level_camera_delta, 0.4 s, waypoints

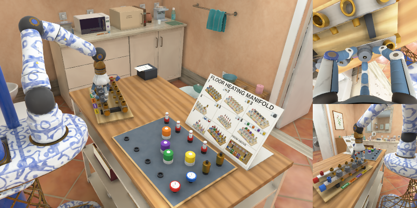R -294 699 1216, -1 100 0, -46 0 -89, 44, tips 0 -30 146, 26 15 147, -26 15 147. Base. Camera 801, 1 52 85, 100 -1 0

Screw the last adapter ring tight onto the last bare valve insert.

R500497500501397500499t500499500i500500500m501500499 B500500500
